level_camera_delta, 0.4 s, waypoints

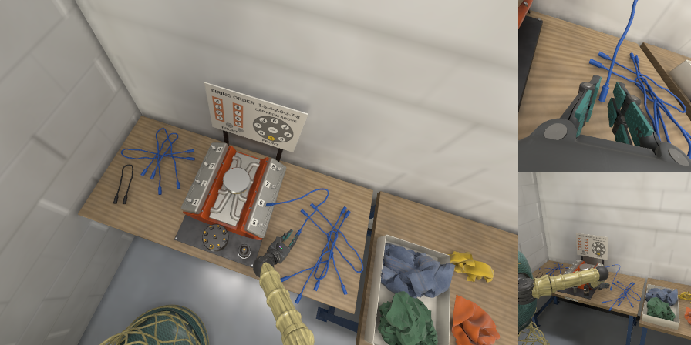R 229 1214 202, 62 51 60, 74 -13 -65, 24. Base. Camera 1303, 6 91 40, 100 -6 0

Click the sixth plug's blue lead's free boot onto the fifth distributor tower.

R550536537496501501506 B500500500
